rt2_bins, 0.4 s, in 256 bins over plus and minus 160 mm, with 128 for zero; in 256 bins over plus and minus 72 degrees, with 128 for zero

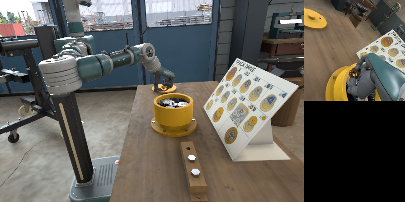R 452 -261 146, -1 1 -100, 92 40 0, 14, tips 17 27 107, 17 67 107, 6 45 63, -10 42 56, -22 41 51. Base. Camera 305 -1056 453, 10 91 -40, 99 -13 -6

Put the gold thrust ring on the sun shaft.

0 149 86 113 128 128 110 255 128 128 128 128 128 128 128 128 128 128 128 128 128 128 128 128 128 128
